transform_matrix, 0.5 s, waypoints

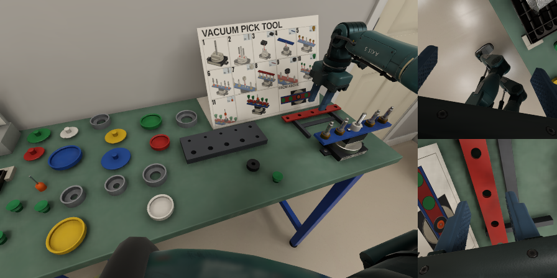R 530 -540 61, 0 1 -100, -100 0 0, 42. L 252 479 217, 1 1 -100, 70 -71 0, 110. Base. Head -18 45. Camera 107 -25 453, 67 -22 -71, -31 -95 0
right matrix: 0.000 -1.000 0.004 0.530 -1.000 0.000 0.006 -0.540 -0.006 -0.004 -1.000 0.061; gripper: 0.042
left matrix: 0.712 0.702 0.008 0.252 0.702 -0.712 0.006 0.479 0.010 0.002 -1.000 0.217; gripper: 0.110
base: 0.000 0.000 0.000
head: -0.315 0.787

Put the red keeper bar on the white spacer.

right matrix: 0.000 -1.000 0.005 0.531 -1.000 0.000 0.005 -0.538 -0.005 -0.005 -1.000 0.023
head: -0.313 0.787
